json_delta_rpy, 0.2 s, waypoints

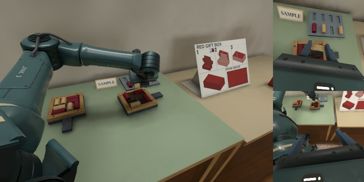R 249 -283 1215, 35 70 -62, 92 -37 10, 110. L 542 337 943, 48 51 -72, 73 -69 0, 45. Base. Head 34 34. Camera 102 50 1248, 68 47 -56, 57 -82 0

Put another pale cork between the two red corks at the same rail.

{"right": {"position": {"x": -0.1, "y": 0.0, "z": 0.0}}, "left": {"position": {"x": -8.5, "y": -15.7, "z": -7.7}, "rotation": {"roll": -0.3, "pitch": 0.4, "yaw": 7.7}, "grip": 0.36}, "base": {"forward": 0.2, "left": -0.1, "turn_left": 0.0}}
